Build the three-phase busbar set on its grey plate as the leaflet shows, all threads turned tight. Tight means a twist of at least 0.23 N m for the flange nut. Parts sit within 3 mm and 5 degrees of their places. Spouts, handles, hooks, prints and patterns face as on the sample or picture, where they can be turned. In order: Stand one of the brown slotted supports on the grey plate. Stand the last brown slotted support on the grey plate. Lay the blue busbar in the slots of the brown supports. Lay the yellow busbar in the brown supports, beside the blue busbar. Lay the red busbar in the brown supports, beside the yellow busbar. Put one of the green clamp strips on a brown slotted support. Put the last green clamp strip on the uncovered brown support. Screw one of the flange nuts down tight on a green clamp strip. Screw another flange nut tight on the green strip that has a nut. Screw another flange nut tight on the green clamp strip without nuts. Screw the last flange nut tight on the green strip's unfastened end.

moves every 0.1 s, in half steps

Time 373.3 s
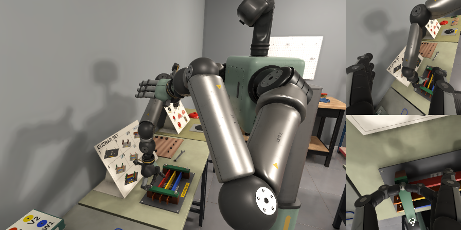C517 R471660460503600506544494589008t500485627i523590640m500511629r477592638e487539508 L485540434460536584588542523126t500576645i523426647m500426647r477426647e534564325

R502498501500534500500t500504499m500489495
R502500501505562496500t500505498r500497502
R502500501509590492500r500496502
R500500500510604487500m500489494
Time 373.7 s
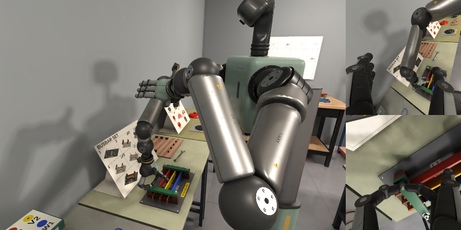C517 R471659460509599506578489562008t500485627i523589640m500511630r477588641e488543509 L485540434460536584588542523126t500576645i523426647m500426647r477426647e534564325

R500502500509608484500
R501502503504606489500m500488493r500496502
R501502503501606494500e512530544
R502502504501606498500r500495502
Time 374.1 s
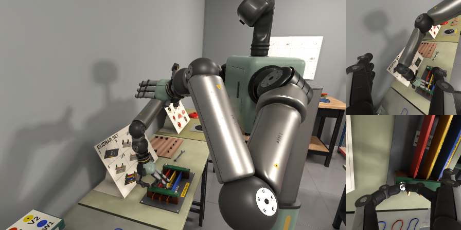C517 R471659460519598497597481488008t500485627i523589640m500511630r477583643e490550515 L485540434460536584588542523126t500576645i523426647m500426647r477426647e534564325

R502502504502604501500
R502502504503608502500
R502504504505608503500r500497501
R504504505512606507500
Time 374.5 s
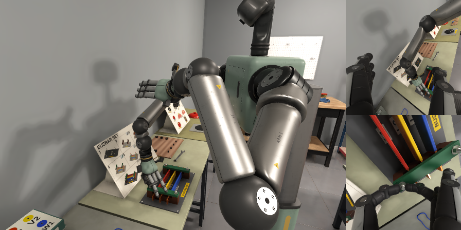C517 R471659459511598486560483422008t500485627i523589640m500511630r477579644e495557528 L485540434460536584588542523126t500576645i523426647m500426647r477426647e534564325

R504504505518606508500e511524504
R504504505517608503500
R503504506512606500500
R505504507507606500500
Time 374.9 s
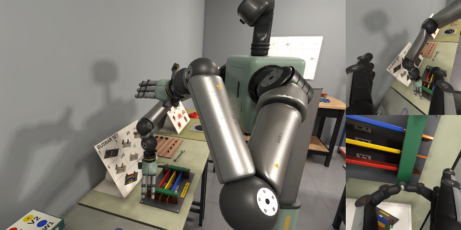C517 R470659459499600493486493401007t500485628i523589640m500510629r477577645e497563528 L485540434460536584588542523126t500576645i523426647m500426647r477426647e534564325

R505504507503606499500
R507504508503606499500e513524498
R507504508503606499500e506512494
R508504507503606499500e500502493
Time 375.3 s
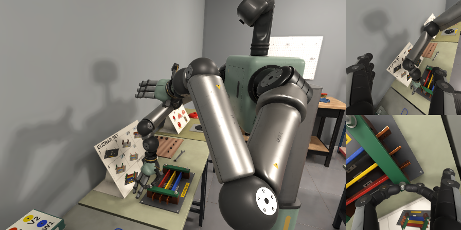C517 R470659459495600496420494440007t500485627i523589640m500510629r477577645e499567527 L485540434460536584588542523126t500576645i523426647m500426647r477426647e534563325

R508504507503602499500t500504499m500491496e494494490
R508504507502578501500t500501500m500496499e496498491
R508504507500550500500t500499500m500499500e501504494
R508502507500514500500m500501500
